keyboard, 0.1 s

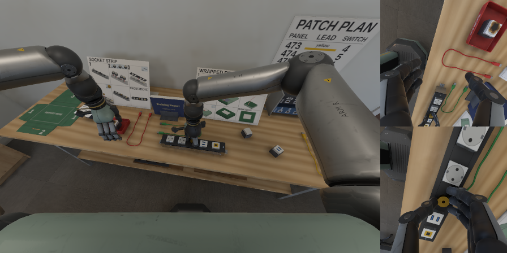R 14 566 347, 0 100 -1, -27 1 96, 21, tips 0 -20 146, 23 15 146, 0 18 147, -23 15 146. L -339 470 353, 1 100 0, -11 0 99, 89, tips 0 54 145, 23 -53 147, 0 -52 147, -23 -53 147. Base. Head 0 52. Camera 1415, 0 79 61, 100 0 0

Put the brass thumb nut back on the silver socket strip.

R> q1 x15 thumb 0 -2 1 middle 0 2 1
